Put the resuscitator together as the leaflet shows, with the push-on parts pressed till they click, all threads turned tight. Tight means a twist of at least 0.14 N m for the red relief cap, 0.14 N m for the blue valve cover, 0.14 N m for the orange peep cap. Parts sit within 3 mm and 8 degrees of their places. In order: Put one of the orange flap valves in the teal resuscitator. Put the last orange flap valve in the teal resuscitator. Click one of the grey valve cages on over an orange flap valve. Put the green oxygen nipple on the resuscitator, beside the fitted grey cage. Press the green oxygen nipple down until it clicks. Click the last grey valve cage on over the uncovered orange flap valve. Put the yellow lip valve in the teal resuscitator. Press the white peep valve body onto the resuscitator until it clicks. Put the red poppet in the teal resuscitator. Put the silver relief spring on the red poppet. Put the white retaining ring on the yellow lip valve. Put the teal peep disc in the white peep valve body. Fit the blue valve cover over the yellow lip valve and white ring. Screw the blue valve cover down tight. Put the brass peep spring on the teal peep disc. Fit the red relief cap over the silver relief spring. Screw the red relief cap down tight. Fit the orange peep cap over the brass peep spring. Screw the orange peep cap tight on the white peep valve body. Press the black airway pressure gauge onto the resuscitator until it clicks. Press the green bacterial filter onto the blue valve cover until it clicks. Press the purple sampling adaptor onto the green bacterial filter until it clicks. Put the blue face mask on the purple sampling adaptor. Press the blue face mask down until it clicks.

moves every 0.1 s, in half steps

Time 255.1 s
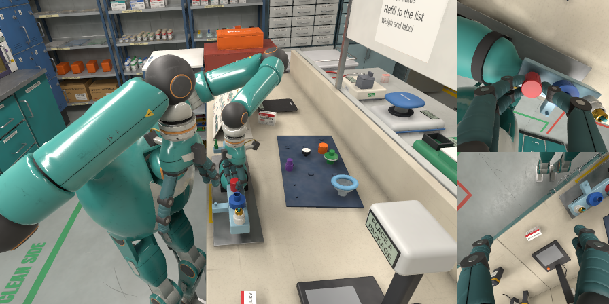C532 R484594355499600500550500587126t500425646i512574647m488574647e426569321 L505644430498600500534500406023t500520645i512480646m488481647e541570495

L497498500500610500500
L497498500500610500500
L498500501500610500500e502510496
L498500501500610500500
L498500501500610500500
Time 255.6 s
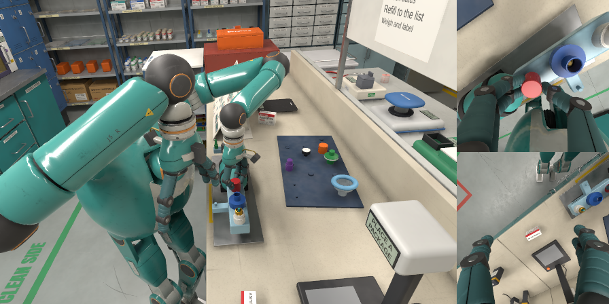C532 R484594355499600500550500587126t500425646i512574647m488574647e426569321 L505644431500600501438501422023t500520646i512480646m488481647e542573493

L498500501500610500500e503510497
L498500501500610500500
L500498503500610500500
L500498503500610500500
L501500502500610500500e501508502
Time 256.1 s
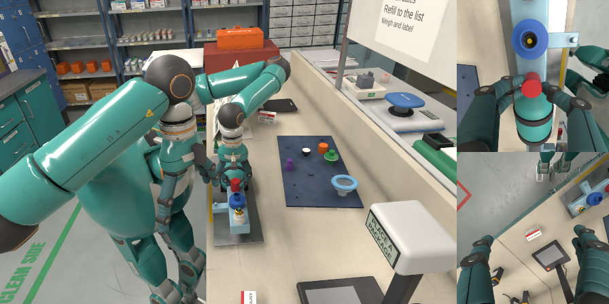C532 R484594355499600500550500587126t500425646i512574647m488574647e426569321 L505644431502600501401502511023t500520645i512480646m488481647e543577493

L501500502500610500500
L501498502500610500500
L501500502502610499500
L500500500502610499500e501506504
L502498499500610500500
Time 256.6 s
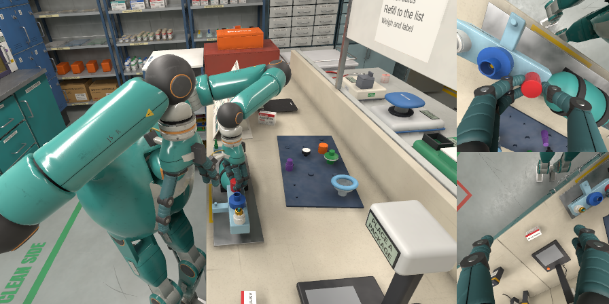C532 R484594355499600500550500587126t500425646i512574647m488574647e426569321 L505645431503600499448502585023t500520645i512480646m488481647e544580494

L502500499500610500500
L502500499500610500500t500487495m500510497
L502498499500582500500t500494498i500504499m500505499e503504503
L502498499500542500500t500501500i500499500m500499500
L500498500500514500500t500502500i500498500m500498500
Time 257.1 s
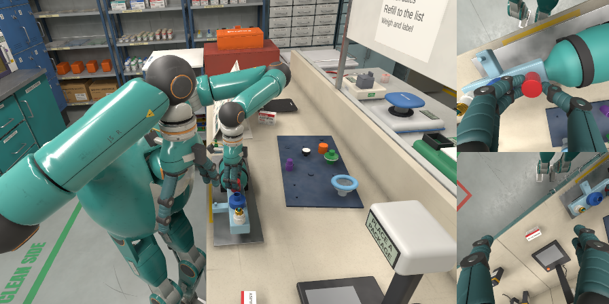C532 R484594355499600501550500587126t500425646i512574647m488574647e426569321 L506645431502600497532502595024t500521646i512479646m488480647e544582496

Lt500502500i500497500m500497500
L500500500t500503500i500496500m500496500
Lt500506500i500494500m500494500
Li500496500
hold
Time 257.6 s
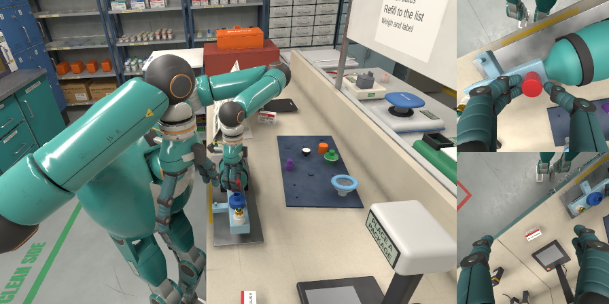C532 R484594355499600500550500587126t500425646i512574647m488574647e426569321 L506644431502600497534502594037t500527646i512473647m488474647e544582496

hold
hold
L500500500500482500500
L500500500500454500500
L497500500500426500500
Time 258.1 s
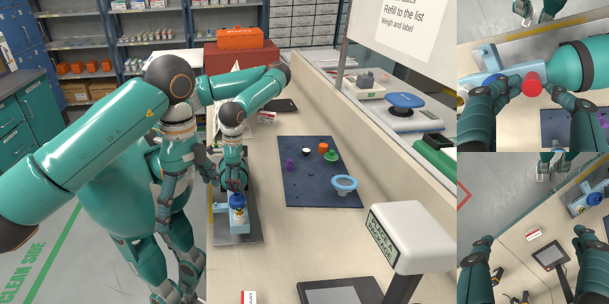C532 R484594355499600500550500587126t500425646i512574647m488574647e426569321 L506644431502600498512502599039t500529646i512473647m488473647e544581496

L497500500500406500500e496488493
L497500500500398500500
L500500500500396500500
L500502500500396500500e496488495
L500500500500396500500
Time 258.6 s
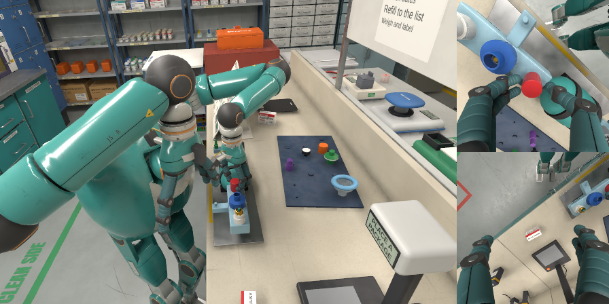C532 R484594355499600500550500587126t500425646i512574647m488574647e426569321 L505644431503600500427502568039t500529646i512473647m488473647e543579494

L499498498500396500500
L497502500500396500500
L499500498500394500500e497486497
L500500497500396500500
L500500497499396498500
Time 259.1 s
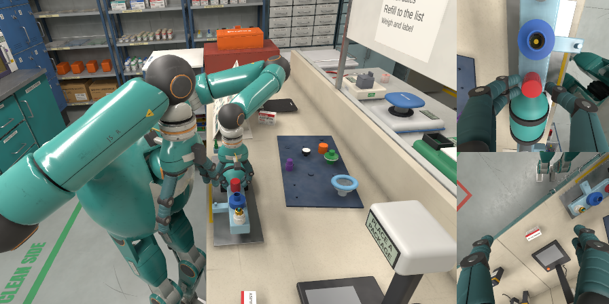C532 R484594355499600500550500587126t500425646i512574647m488574647e426569321 L505645431501600502402501480039t500529646i512473647m488473647e543576493

L500500500500396500500e497486503
L500498500500394500500
L502498499500396500500
L502500499499396498500
L502500499499396498500e495486504
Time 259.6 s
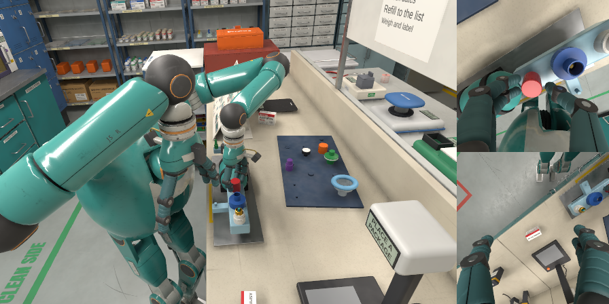C532 R484594355499600500550500587126t500425646i512574647m488574647e426569321 L505644431499600501461501408039t500529646i512473647m488473647e542573493

L502500499500396500500
L502500499500396500500
L501502502500396500500e497486505
L501500502500396500500
L501500502500396500500
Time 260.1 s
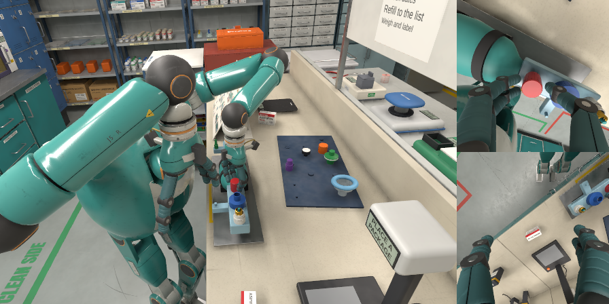C532 R484594355499600500550500587126t500425646i512574647m488574647e426569321 L505644431498600499553501415039t500529646i512473647m488473647e541569495

L503500500500396500500
L502500499500396500500e494482502
L501500502500396500500t500497500i500502500m500504500
L500500503500392500500t500494500i500505500m500506500
L500500503500390500500m500506500
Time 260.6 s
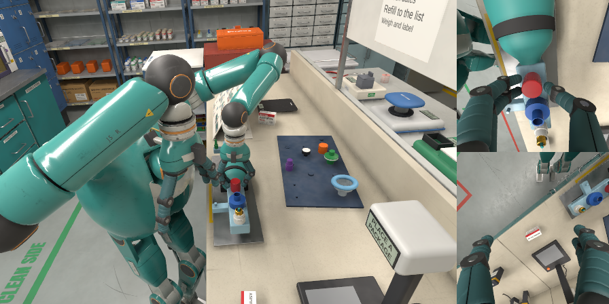C532 R484594355499600500550500587126t500425646i512574647m488574647e426569321 L506645431499600498600501496032t500525646i512476647m488477647e540566496

L501500502500388500500t500494500i500505500m500506500e490478498
L501500502500390500500t500494500i500505500m500506500
L498500501500424500500t500494499i500505500m500502499
L498500501500466500500t500490496i500506498m500508497
Lt500479490i500514494m500517493
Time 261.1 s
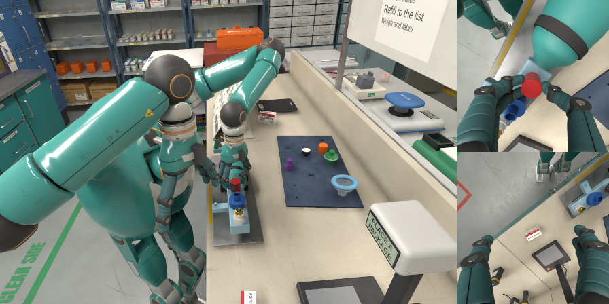C532 R484594355499600500550500587126t500425646i512574647m488574647e426569321 L506645431500600497581501558024t500520646i512480647m488480647e538562495

L500500500500504500500t500470484i500522490m500525489
L499498498500538500500t500470484i500523490m500525489
L500498497500580500500
L500498497500602500500
L499498498500610500500e504512499
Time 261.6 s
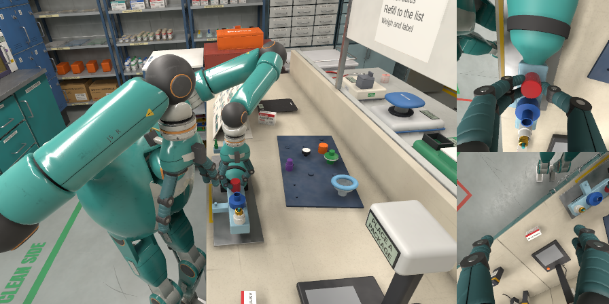C532 R484594355499600500550500587126t500425646i512574647m488574647e426569321 L506645431499600497600501504021t500519645i512480646m488481646e539565496

L497498497500610500500
L497498497500610500500
L497498497500610500500
L496498498500610500500e503510495
L497498500500610500500
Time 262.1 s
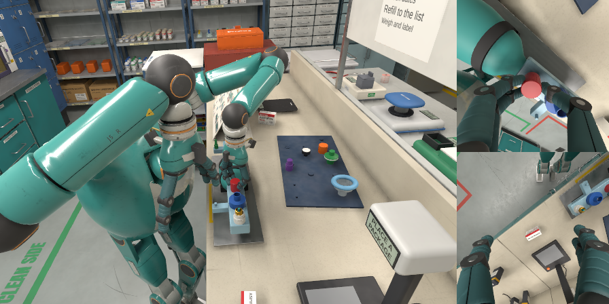C532 R484594355499600500550500587126t500425646i512574647m488574647e426569321 L506645430498600499557501418021t500519645i512480646m488481646e541569495

L497498500500610500500
L497498500500610500500
L496498501500610500500e503508495
L496498501500610500500
L497498503500610500500
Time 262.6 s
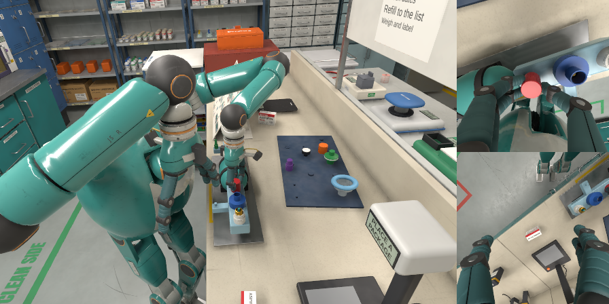C532 R484594355499600500550500587126t500425646i512574647m488574647e426569321 L505645430499600501461501408021t500519645i512480646m488481646e542572493

L497498503500608500500
L498498501500610500500e502508499
L500498503500610500500
L500498503500610500500
L500498503501610502500
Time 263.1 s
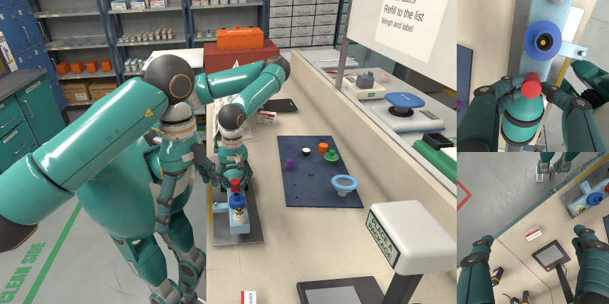C532 R484594355499600500550500587126t500425646i512574647m488574647e426569321 L505645431501600501401502484021t500519645i512480646m488481646e543576493

L501498502501608502500e501506502
L501498502500592500500
L501498502499572498500
L501498502500560500500
L501498502500558500500
